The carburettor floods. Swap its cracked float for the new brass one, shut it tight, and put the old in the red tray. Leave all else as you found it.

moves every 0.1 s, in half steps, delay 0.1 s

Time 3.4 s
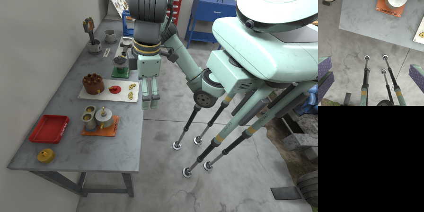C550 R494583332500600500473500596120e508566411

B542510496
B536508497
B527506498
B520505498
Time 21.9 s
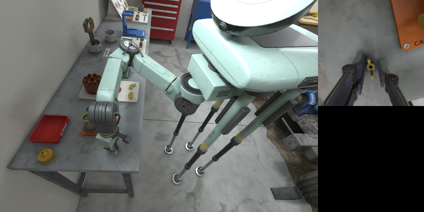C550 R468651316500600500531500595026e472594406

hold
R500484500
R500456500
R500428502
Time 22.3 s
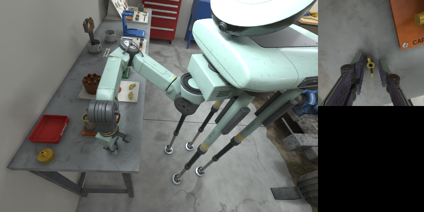C550 R468649316500600500531500595026e473593406

R500406502
R493396511500500500512
R485398525
R475410549
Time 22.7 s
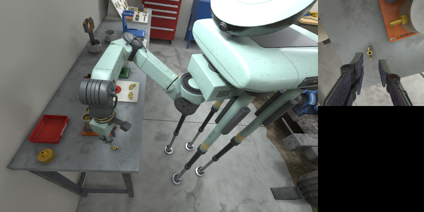C550 R467628317500600500531500595028e476586405

R465436574
R454466590
R450490599
R458510582e530522551
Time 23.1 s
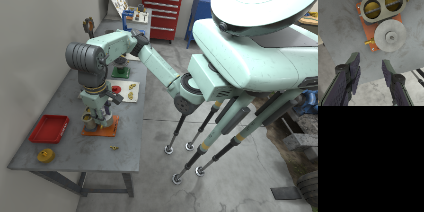C550 R459616334500600499531501595038e482585414

R472524555e527512538
R484524529e519502521
R495514511e508498508
hold
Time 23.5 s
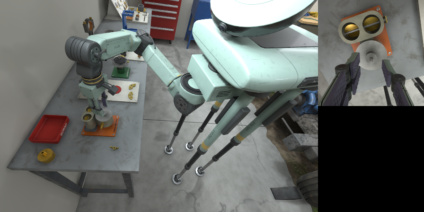C550 R454620344500600500531500595038e487588423

hold
hold
R500516502
R498532501
R498536500
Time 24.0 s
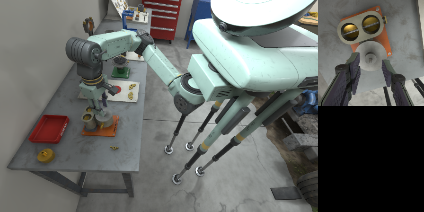C550 R454622344500600500531500595038e488589423

R500530498500500500478
R500518500
R500508502
hold
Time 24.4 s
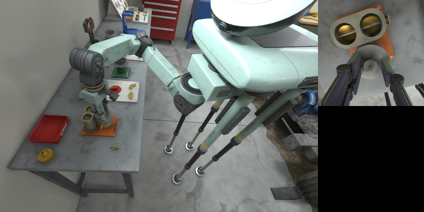C550 R453628344500600500531500595032e487592424

hold
hold
R500476500
R500450498500500500491
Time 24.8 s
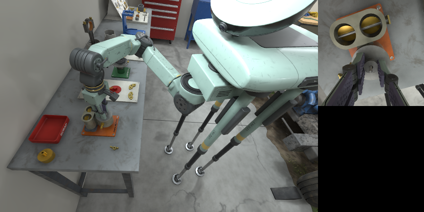C550 R453628344500600500531500595022e487592424

R500436494
R496438483
R487458453
R478480424
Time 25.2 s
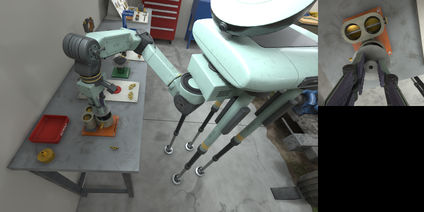C550 R453616343500600500531500595021e487586421

R474506409
R474528407e459490428
R478554418
R482576433
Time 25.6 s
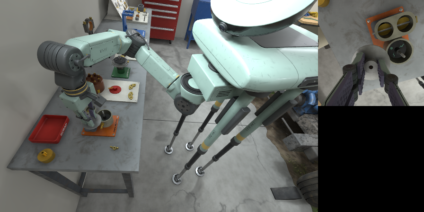C550 R448616325501600501531499595021e477582405

R488596458
R495604478
R500598494
R500584500
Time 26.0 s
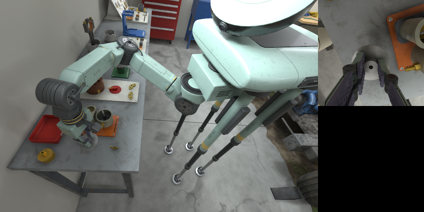C550 R445635314500600501531499595021e471589399

R500556502
R500532500
R502512500
R502504500
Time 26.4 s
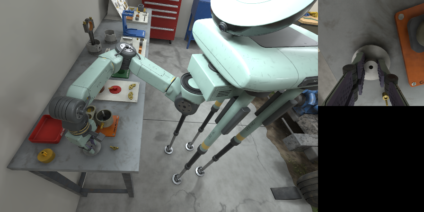C550 R445648314500600500531500595021e470595401

hold
hold
R500500500500500500514
hold
hold
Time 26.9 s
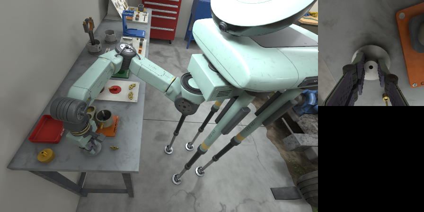C550 R445649314500600500531500595022e470595401

hold
hold
hold
R498486500
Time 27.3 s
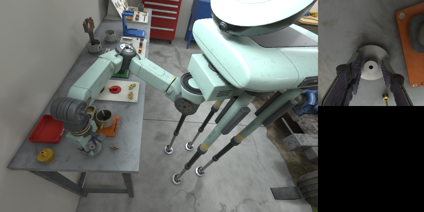C550 R445649314500600500531500595036e470595401

R498460500
R500430500
R501410502
R505400514500500500481
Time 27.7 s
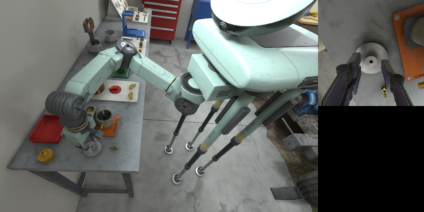C550 R445641314500600500531500595036e470592400

R509400531
R515418555
R521442580
R526472593
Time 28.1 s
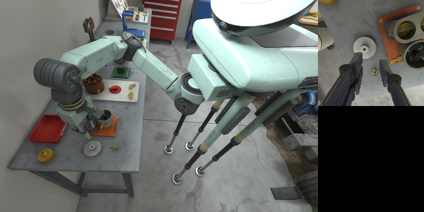C550 R447620321500600500531500595025e476583404

R526494600
R523512586
R516526558e533518548
R507526529
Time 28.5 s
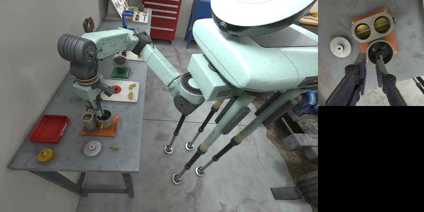C550 R453617341499600499531501595017e486586420

R503514511
hold
hold
hold
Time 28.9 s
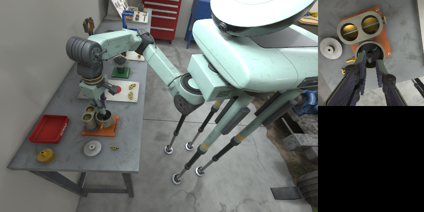C550 R454620345500600500531500595017e488588423

R498518500
R498534500
R500540500
R500540498
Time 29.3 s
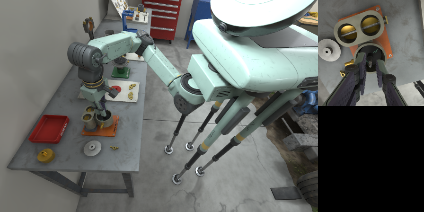C550 R453625344500600500531500595017e488589424

R500538500
R500534500
R500522500
hold
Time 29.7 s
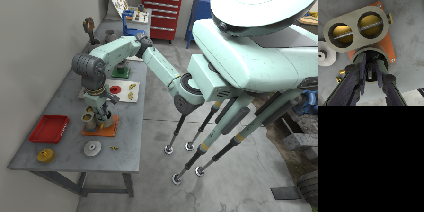C550 R454633344500600500531500595017e487593425

hold
R500500500500500500492
hold
hold
hold
